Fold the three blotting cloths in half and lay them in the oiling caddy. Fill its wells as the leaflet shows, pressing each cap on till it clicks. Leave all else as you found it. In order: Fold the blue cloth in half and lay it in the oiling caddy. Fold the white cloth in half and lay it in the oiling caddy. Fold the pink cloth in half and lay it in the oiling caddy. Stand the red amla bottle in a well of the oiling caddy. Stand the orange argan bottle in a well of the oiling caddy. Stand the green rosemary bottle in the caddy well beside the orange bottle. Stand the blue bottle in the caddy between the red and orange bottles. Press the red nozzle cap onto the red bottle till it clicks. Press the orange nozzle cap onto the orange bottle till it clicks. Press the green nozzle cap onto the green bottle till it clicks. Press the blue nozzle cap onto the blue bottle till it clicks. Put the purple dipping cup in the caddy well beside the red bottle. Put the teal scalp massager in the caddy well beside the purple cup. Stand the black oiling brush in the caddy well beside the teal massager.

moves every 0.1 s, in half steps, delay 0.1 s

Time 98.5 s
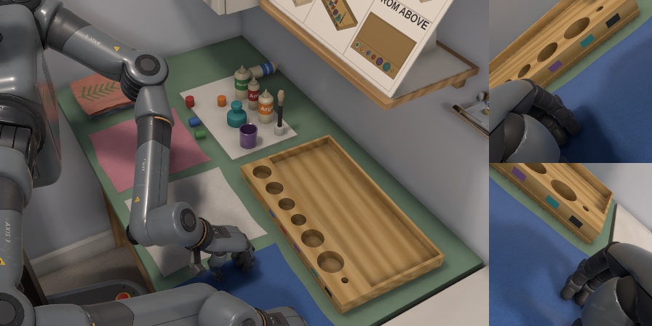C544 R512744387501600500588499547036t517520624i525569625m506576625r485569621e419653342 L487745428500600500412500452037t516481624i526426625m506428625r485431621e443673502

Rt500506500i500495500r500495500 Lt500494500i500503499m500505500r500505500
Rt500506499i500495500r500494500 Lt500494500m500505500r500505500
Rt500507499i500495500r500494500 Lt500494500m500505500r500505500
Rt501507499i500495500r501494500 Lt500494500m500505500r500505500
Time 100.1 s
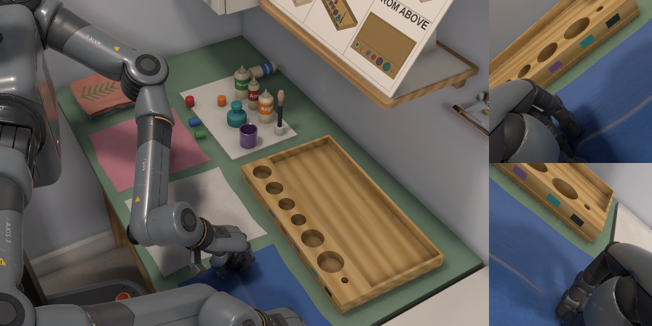C544 R511744387500600500588500547000t514544619i523547623m506565622r486558621e419653342 L487745428500600500412500453015t517471623i526430624m506448625r487452621e443673502

Rt507522490i498481490m500496499r500496500 Lt504467487i499518495m500508495
Rt504489506i500503501m500503503r500498500 Lt504467484i498519494m500510495r500499500
Rt504491506m500500503r500495500 Lt503474487i499513495m500511495r500502500
Rt505493506m500500503r500495500
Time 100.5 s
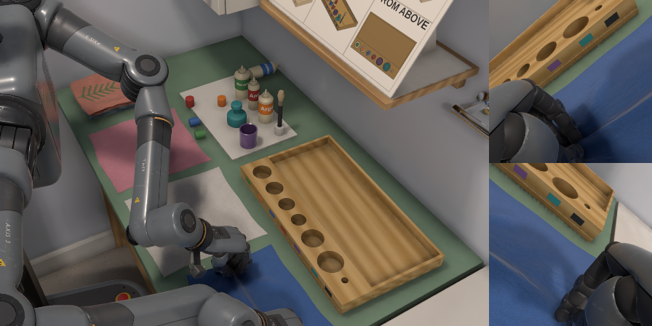C544 R511745386500600500588500547000t512546620i523543622m506562622r487554621e419653342 L487745428500600500412500453000t519456620i525441622m506449624r487445621e443673502

Rt505497503m500498501r500495500 Lt503475487i499512496m500512495r500502500
Rt505498503m500497501r500496500 Lm500513494r500502500
R500500500t504499503m500496501 L500500500t503475486i499513495
Lt503474486i499514495m500514494r500502500
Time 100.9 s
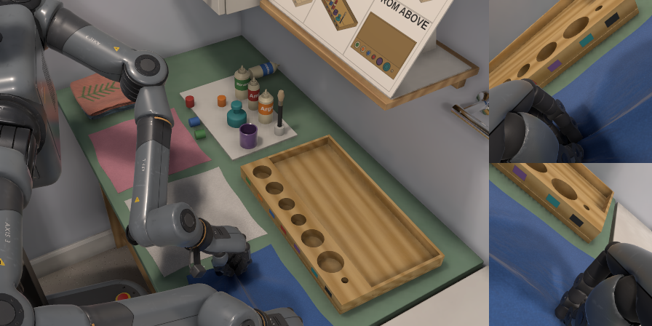C544 R511744387500600500588500547000t512547621i523546623m506561624r487549621e419653342 L487745428500600500412500453000t519456620i525441623m506449624r487447621e443673502

Rt504499502m500495500
Ri500502501m500494500 L500502500
Rm500493499 Lt503473485i499514494r500501500
Rm500492499 Lt503472485r500501500
